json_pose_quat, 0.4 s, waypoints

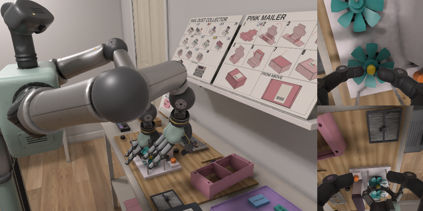R 465 -268 175, 1 25 -97, -100 1 0, 46, tips 0 -32 129, 23 100 132, 0 31 131, -23 100 131. L 448 -60 65, 9 23 -97, 96 -27 3, 18, tips 0 19 129, 23 -98 133, 0 -16 131, -23 -98 133. Base. Camera 145 -936 614, 35 88 -32, 92 -39 -4
{"right": {"position": [0.465, -0.268, 0.175], "rotation": [0.092, -0.697, 0.706, 0.088], "gripper": 0.046, "thumb": [0.000, -0.032, 0.129], "index": [0.023, 0.100, 0.132], "middle": [0.000, 0.031, 0.131], "ring": [-0.023, 0.100, 0.131]}, "left": {"position": [0.448, -0.060, 0.065], "rotation": [0.064, -0.790, -0.600, -0.108], "gripper": 0.018, "thumb": [0.000, 0.019, 0.129], "index": [0.023, -0.098, 0.133], "middle": [0.000, -0.016, 0.131], "ring": [-0.023, -0.098, 0.133]}, "base": [0.000, 0.000, 0.000]}

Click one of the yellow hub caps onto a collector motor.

{"right": {"thumb": [0.000, -0.033, 0.129], "index": [0.023, 0.103, 0.128], "ring": [-0.023, 0.103, 0.128]}, "left": {"position": [0.447, -0.059, 0.075], "rotation": [0.026, -0.795, -0.604, -0.045], "index": [0.023, -0.102, 0.130], "middle": [0.000, -0.016, 0.130], "ring": [-0.023, -0.102, 0.129]}}
